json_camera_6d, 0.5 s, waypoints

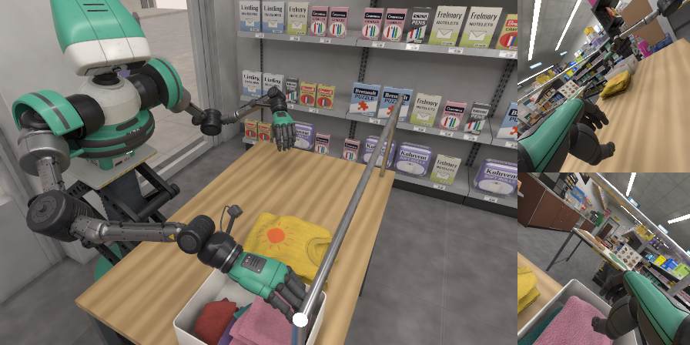R 55 253 597, 40 85 36, 83 -17 -53, 39, tips 15 20 124, 21 74 126, 4 74 126, -12 74 122, -27 76 110. L 80 -96 1149, 6 99 16, -11 -15 98, 32, tips 15 -23 125, 21 -70 126, 4 -71 125, -12 -71 122, -28 -73 109. Base. Camera 666, -2 -84 -55
{"right": {"position": [0.055, 0.253, 0.597], "rotation": [0.391, -0.506, 0.769, 0.830, -0.167, -0.532], "gripper": 0.039, "thumb": [0.015, 0.020, 0.124], "index": [0.021, 0.074, 0.126], "middle": [0.004, 0.074, 0.126], "ring": [-0.012, 0.074, 0.122], "little": [-0.027, 0.076, 0.110]}, "left": {"position": [0.080, -0.096, 1.149], "rotation": [-0.992, 0.074, -0.103, -0.113, -0.149, 0.982], "gripper": 0.032, "thumb": [0.015, -0.023, 0.125], "index": [0.021, -0.070, 0.126], "middle": [0.004, -0.071, 0.125], "ring": [-0.012, -0.071, 0.122], "little": [-0.028, -0.073, 0.109]}, "base": [0.000, 0.000, 0.000]}

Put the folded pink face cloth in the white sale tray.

{"right": {"position": [0.031, 0.221, 0.596], "rotation": [0.391, -0.510, 0.766, 0.863, -0.086, -0.498], "gripper": 0.042, "thumb": [0.015, 0.018, 0.124], "index": [0.021, 0.075, 0.126], "middle": [0.004, 0.076, 0.126], "ring": [-0.013, 0.076, 0.122], "little": [-0.027, 0.078, 0.110]}, "left": {"position": [0.080, -0.096, 1.149], "rotation": [-0.992, 0.074, -0.103, -0.113, -0.149, 0.982], "gripper": 0.032, "thumb": [0.015, -0.023, 0.125], "index": [0.021, -0.070, 0.126], "middle": [0.004, -0.071, 0.125], "ring": [-0.012, -0.071, 0.122], "little": [-0.028, -0.073, 0.109]}, "base": [0.000, 0.000, 0.000]}
